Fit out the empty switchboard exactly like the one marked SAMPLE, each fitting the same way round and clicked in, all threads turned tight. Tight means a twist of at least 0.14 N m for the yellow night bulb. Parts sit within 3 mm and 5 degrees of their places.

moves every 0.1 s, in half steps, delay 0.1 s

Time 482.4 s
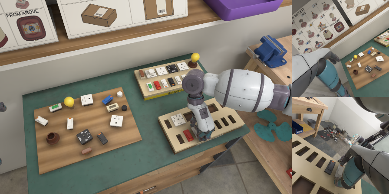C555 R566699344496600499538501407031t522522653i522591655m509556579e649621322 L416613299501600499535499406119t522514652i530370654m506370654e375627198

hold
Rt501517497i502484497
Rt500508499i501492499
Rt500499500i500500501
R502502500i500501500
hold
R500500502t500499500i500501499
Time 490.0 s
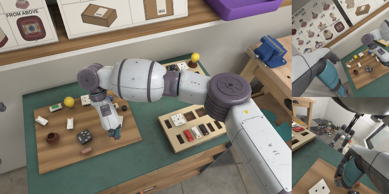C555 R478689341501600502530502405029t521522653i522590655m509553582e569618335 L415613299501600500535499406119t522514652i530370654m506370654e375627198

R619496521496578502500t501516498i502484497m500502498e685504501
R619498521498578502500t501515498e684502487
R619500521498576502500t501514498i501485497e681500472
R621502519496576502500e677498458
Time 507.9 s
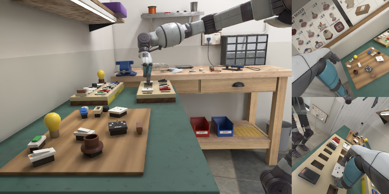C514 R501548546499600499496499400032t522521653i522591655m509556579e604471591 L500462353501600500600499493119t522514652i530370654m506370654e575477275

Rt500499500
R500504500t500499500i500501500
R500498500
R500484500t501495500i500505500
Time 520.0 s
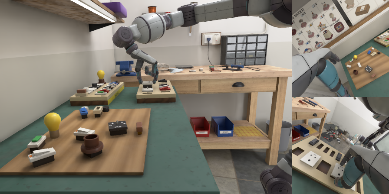C514 R500544515497600504600503497031t522522654i522591655m509555579e562460564 L500462354501600500600499493119t522514652i530370654m506370654e575477275

R503508497508500506500t501512498i502487498
R503508497
R503508497
R504506494t501513498
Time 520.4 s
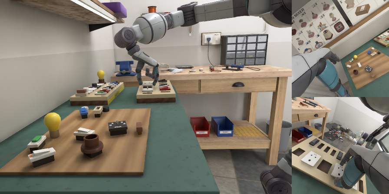C514 R500546514493599511600507497031t522522653i522591655m509555579e562459564 L500462353501600500600499493119t522514652i530370654m506370654e575477275

R506506494t500515498i501486497
R504506494i502485497
R501504497497500497500t501516497
R500506500489500493500t501518497i502485497
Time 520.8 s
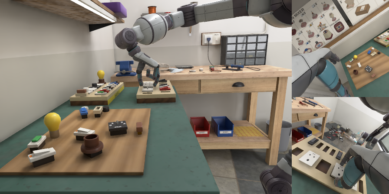C514 R501547513493599511600507497031t522521653i522590655m509555579e562460564 L500462354501600500600499493119t522514652i530370654m506370654e575477275

R497508503487500492500i502485497
R496510506488500491500t500521496i502483496e497506497
R498510505491500493500
R497508503
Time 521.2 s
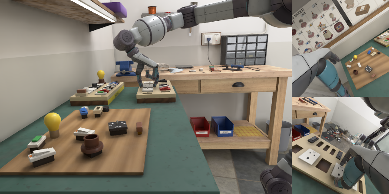C514 R501548513497600504600503497031t522521653i522590655m509555579e561462564 L500462354501600500600499493119t522514652i530370654m506370654e575477275

R497508503i502482496
R499508503t501522496i503479496
Rt501523496i503478495
hold
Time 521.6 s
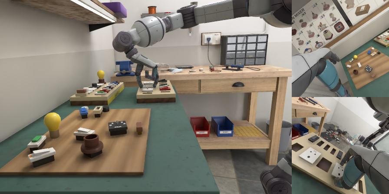C514 R500549514500600501600500497030t522522653i522591654m509555579e561462563 L501462353501600500600499493119t522514652i530370654m506370654e575477275

Rt501522496
Rt501513498i502486498
Rt500502500i500498500
R499506503t500499500i500501500
hold
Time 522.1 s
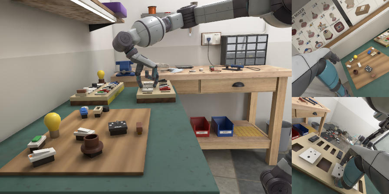C514 R500549514500600501600500497032t522521653i522591654m509555579e561462563 L500462353501600500600499493119t522514652i530370654m506370654e575477275

R501504502t500499500i500501500
R501502502i500501500
R501496502t500496500i500505500
R501484502t500493500i500510500m500499506
R498474501t500491500i500512500m500498509
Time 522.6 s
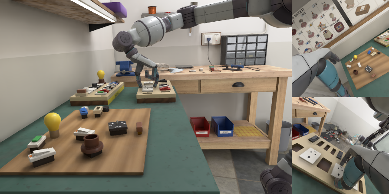C514 R500548514500600501600500497037t521518653i522595654m509555579e561462563 L500462354501600500600499493119t522514652i530370654m506370654e575477275

R496474499t500495500i500507500m500499511
R481482500m500500508
R454492501e473494471
R437500501m500501502e462498458
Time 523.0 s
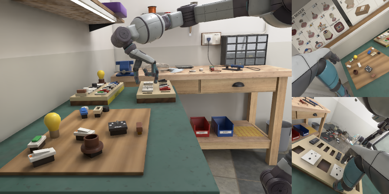C514 R497543514500600501600500497047t521512653i522604654m509554591e561461563 L501462354501600500600499493119t522514652i530370654m506370654e575477275

R445502500m500500501e468502463
R466508499500500500500e479506476
R485514501e489508487
R498524501e499512496
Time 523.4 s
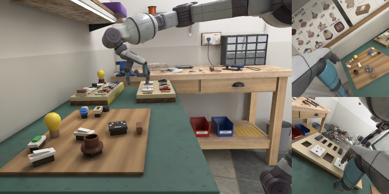C514 R487545514501600501600499497047t521512653i522604654m509554592e554461556 L500462353501600500600499493119t522514652i530370654m506370654e575477275

R500524500e502510499
R502528499e499512498
R500530500e500512500
R499532503e503512503
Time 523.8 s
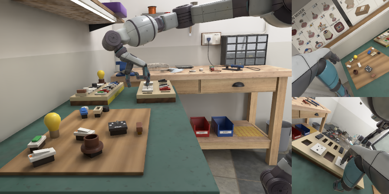C514 R487547514501600501600499497046t521512653i522603654m509554592e553463554 L501462353501600500600499493119t522514652i530370654m506370654e575477275

R499532503e506510506
R499530503498502507500i499501501
hold
Ri499501502
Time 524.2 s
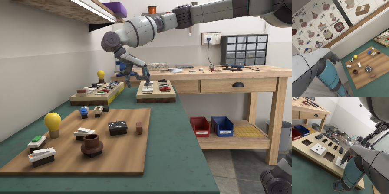C514 R487547514504600501600496497046t521512653i522603654m509554592e552463553 L501462353501600500600499493119t522514652i530370654m506370654e575477275

R500526500t500498500i500504501
R500516500t500495500i500509501
R500504500t500492500i500514500
R501494497t500493500i500517500
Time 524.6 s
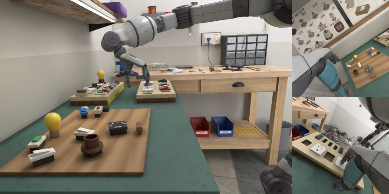C514 R487547514503600501600497497049t521509653i522603655m509554592e552463553 L501462353501600500600499493119t522514652i530370654m506370654e575477275

R506478487500504506500i500515499
R512458466499512504500t500498500i500503499e508478510
R518458436499520503500i500496500e503478503
R525474409501528502500i500494500e497490497
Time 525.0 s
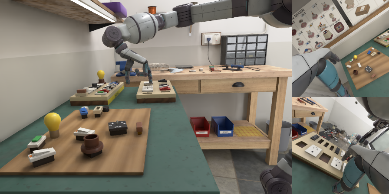C514 R488542511500600500600500493063t521503653i521620655m509554592e554461555 L500462354501600500600499493119t522514652i530370654m506370654e575477275

R526488387500536500500e492500490
R527498376497538499500i500498500e488508485
R523498373497540499500e485508480
R520502370497540499500e481512475
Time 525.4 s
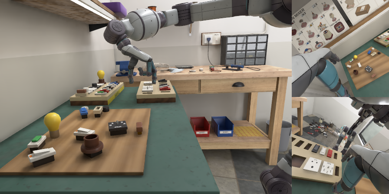C514 R494538488500600501595501469061t521503653i522614655m509554592e552459553 L500462353501600500600499493119t522514652i530370654m506370654e575477275

R513502368498540501500e479512471
R507502368496540501500e475510464
R496502368496540499500e472508457
R488502369496540499500e468510450
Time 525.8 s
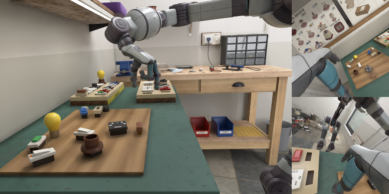C514 R497538457500600502580501440061t521503653i522613655m509554592e548461546 L500462354501600500600499493119t522514652i530370654m506370654e575477275

R478504370496540501500e468508445
R470504371496540501500e466508438
R462500373498540501500e466504432
R456504375498540501500e469504428
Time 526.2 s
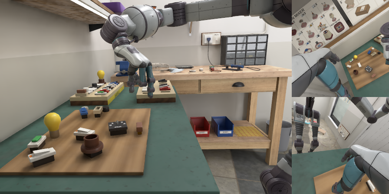C514 R491538429501600501559500419061t521503653i522613655m509554592e540462534 L500462354501600500600499493119t522514652i530370654m506370654e575477275

R451504377497540503500e469500424
R448510382497540503500e473502423
R453520396499536503500e476508426
R461524418497528503500e483510440
